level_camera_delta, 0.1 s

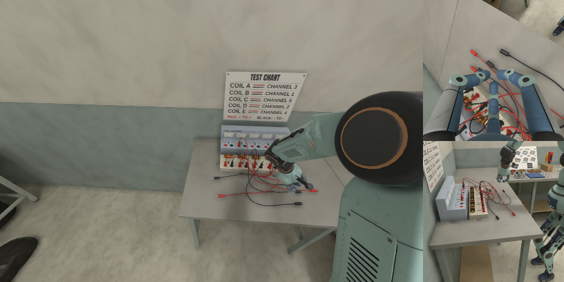R 376 570 350, 55 83 0, -83 55 4, 15, tips 0 -15 146, 13 8 146, -14 8 147. Base. Camera 691, 0 66 75, 100 0 0

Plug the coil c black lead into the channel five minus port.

R496541468497491484499t500500501i500501500m500500500 B500500500
